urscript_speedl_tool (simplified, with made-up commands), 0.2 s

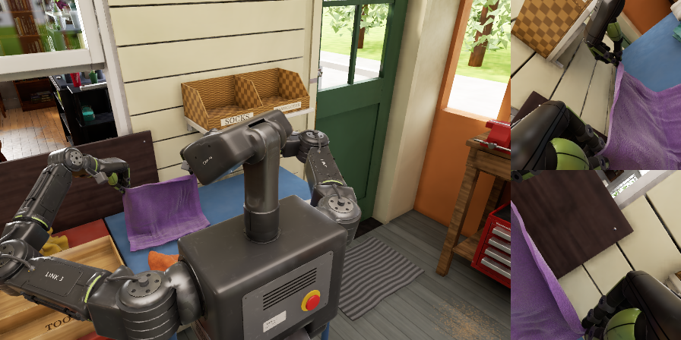R -223 552 1057, -5 92 38, -75 -29 59, 0, tips 12 39 125, 22 48 125, 3 51 127, -12 47 122, -28 49 109. L -419 546 937, 2 95 30, -55 27 -79, 0, tips 16 -39 125, 23 -51 126, 3 -49 125, -12 -47 121, -28 -48 109. Base. Camera 1536, -1 46 89, 100 2 0

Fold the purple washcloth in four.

right: speedl(in_tool([0.000, 0.045, 0.084, 0.04, -0.02, 0.10]), a=5)
right: rq_move(255)
right: set_thumb([0.000, 0.000, 0.000])
right: set_index([0.000, 0.000, 0.000])
right: set_middle([0.000, 0.000, 0.000])
right: set_ring([0.000, 0.000, 0.000])
right: set_little([0.000, 0.000, 0.000])
left: speedl(in_tool([-0.052, -0.011, 0.079, -0.04, -0.06, 0.02]), a=5)
left: rq_move(255)
left: set_thumb([0.000, 0.000, 0.000])
left: set_index([0.000, 0.000, 0.000])
left: set_middle([0.000, 0.000, 0.000])
left: set_ring([0.000, 0.000, 0.000])
left: set_little([0.000, 0.000, 0.000])
set_base([0.000, 0.000, 0.00])
